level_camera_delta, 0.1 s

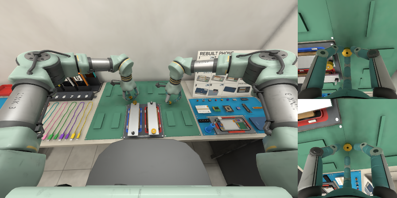R 139 487 424, 0 100 0, 61 0 79, 38, tips 0 -27 146, 23 14 146, -23 13 146. L -122 484 448, 0 100 0, -47 0 88, 20, tips 0 17 146, 16 -9 146, -15 -9 146. Base. Head 0 48. Camera 523, 0 75 67, 100 0 0

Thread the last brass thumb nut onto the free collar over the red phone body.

R500518500500500500501t500500500i500500500m500500500 L507464461500482500485t500492496i489506494m511506494 B500500500
